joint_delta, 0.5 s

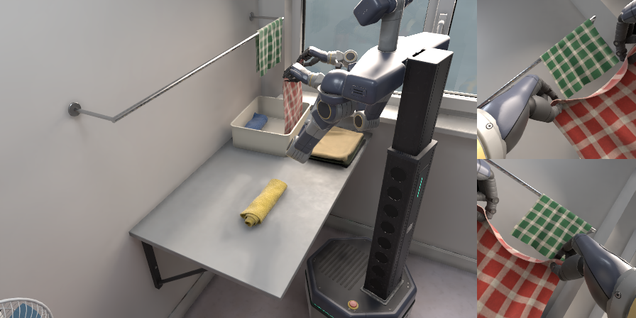R joints 15 25 12 109 65 -67 -44, 558 -205 1138, 71 43 -56, 48 29 83, 0, tips 16 42 123, 17 54 124, 7 45 63, -10 43 56, -22 42 51. L joints -13 35 -53 110 -58 -88 53, 494 -27 1139, 82 10 -56, -55 -7 -83, 0, tips 15 -42 122, 17 -54 124, 7 -45 62, -10 -43 56, -22 -42 51. Torso joints 601. Base. Camera -543 1229 1808, 62 -55 -56, -70 -71 -7

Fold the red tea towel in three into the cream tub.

R462507475387472574434500t500508497i502490496m500500500r499499500l501499500 L581462503435540605559500t501493497i501508497m500501501r500500500l501501500 B500500500
